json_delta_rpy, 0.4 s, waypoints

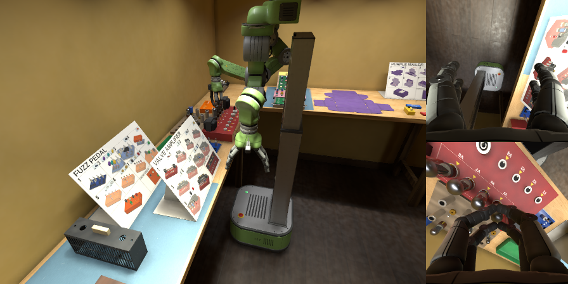R 352 -44 189, 0 0 -100, -64 77 0, 0, tips 18 -7 146, 18 6 146, -18 8 145, -18 -6 145. L 46 575 203, 0 0 -100, 99 12 0, 126, tips 18 74 147, 18 -74 147, -18 -74 147, -18 74 147. Base. Camera -54 1258 722, 28 -81 -51, -95 -30 -4

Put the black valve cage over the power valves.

{"right": {"position": {"x": -1.4, "y": -0.2, "z": 2.4}, "rotation": {"roll": -0.1, "pitch": 0.0, "yaw": -0.2}, "thumb": {"thumb_x": 0.0, "thumb_y": 2.5, "thumb_z": -0.9}, "index": {"index_x": 0.0, "index_y": -3.1, "index_z": -2.0}, "middle": {"middle_x": 0.0, "middle_y": -3.0, "middle_z": -1.0}, "ring": {"ring_x": 0.0, "ring_y": 2.1, "ring_z": -0.3}}, "left": {"position": {"x": -2.1, "y": -0.4, "z": 0.0}, "rotation": {"roll": 0.0, "pitch": -0.1, "yaw": 0.0}}}
